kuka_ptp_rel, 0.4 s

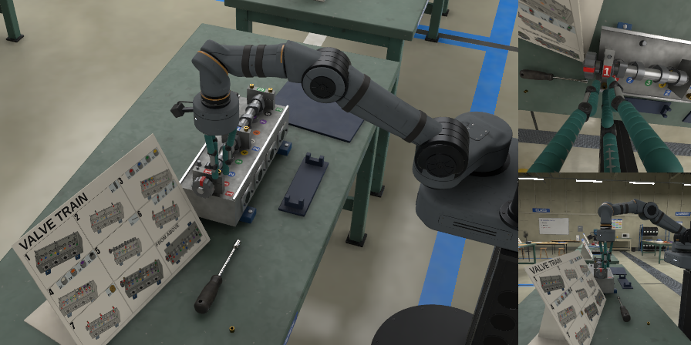R joints -65 57 54 46 -29 96 107, 611 203 174, 0 0 -100, 78 -62 0, 17. Torso joints 755. Base. Camera 58 1404 1320, 27 -70 -66, -93 -36 1

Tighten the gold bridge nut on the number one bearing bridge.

PTP_REL {A1 4.17, A2 -5.15, A3 -3.33, A4 6.94, A5 1.77, A6 -4.83, A7 -46.47}
